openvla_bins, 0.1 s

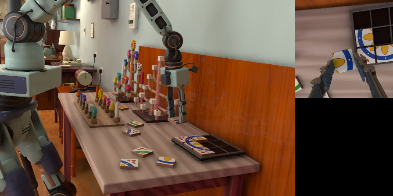R 112 64 1110, 8 95 30, 54 20 -81, 51. Camera 379, 6 -98 -20

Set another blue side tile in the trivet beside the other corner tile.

142 135 114 128 132 128 83
